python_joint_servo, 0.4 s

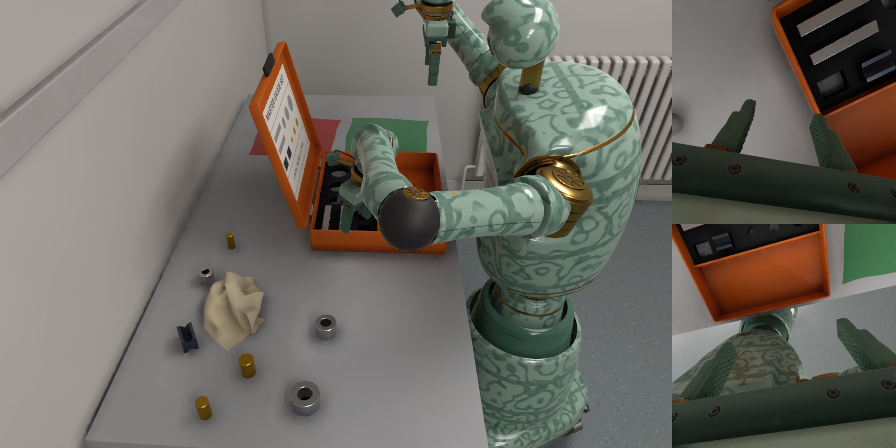R joints 140 47 -69 123 -96 143 -145, 294 -188 367, 0 0 -100, 0 -100 0, 110. L joints 120 35 -102 122 -115 87 22, 457 93 132, 18 -12 -98, -64 -77 -3, 61. Torso joints 225. Base. Camera 413 1018 861, 8 -78 -62, -100 -8 -2
right.servo_j([2.447, 0.813, -1.207, 2.150, -1.669, 2.504, -2.531])
right.gripper.move(0.110)
left.servo_j([2.099, 0.613, -1.786, 2.130, -2.005, 1.521, 0.379])
left.gripper.move(0.061)
torso.move(0.225)
base.move(0.000, 0.000, 0.000)

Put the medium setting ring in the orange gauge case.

left.servo_j([2.151, 0.772, -1.853, 2.067, -1.880, 1.550, -0.158])
left.gripper.move(0.064)
